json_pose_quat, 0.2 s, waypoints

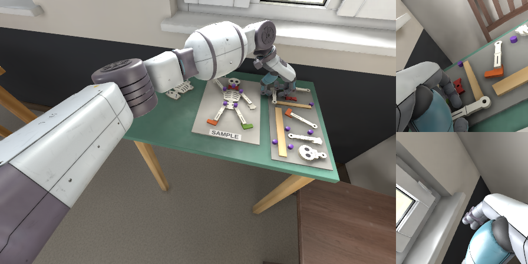R 637 -531 318, 83 29 -48, 14 -94 -32, 119, tips 21 -14 152, 30 130 154, 6 130 154. L 788 -305 4, -1 -4 -100, 11 99 -4, 10, tips 24 -37 133, 26 -80 135, 9 -54 93. Base. Camera 253 2 473, 59 1 -81, 2 -100 0
{"right": {"position": [0.637, -0.531, 0.318], "rotation": [0.176, -0.861, 0.016, -0.477], "gripper": 0.119, "thumb": [0.021, -0.014, 0.152], "index": [0.030, 0.130, 0.154], "middle": [0.006, 0.130, 0.154]}, "left": {"position": [0.788, -0.305, 0.004], "rotation": [0.002, -0.057, -0.998, 0.022], "gripper": 0.010, "thumb": [0.024, -0.037, 0.133], "index": [0.026, -0.080, 0.135], "middle": [0.009, -0.054, 0.093]}, "base": [0.000, 0.000, 0.000]}

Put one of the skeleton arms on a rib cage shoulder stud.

{"right": {"middle": [0.006, 0.130, 0.155]}, "left": {"position": [0.788, -0.304, 0.000], "rotation": [0.001, -0.058, -0.998, 0.022], "thumb": [0.024, -0.038, 0.133], "index": [0.026, -0.079, 0.135], "middle": [0.009, -0.054, 0.092]}}
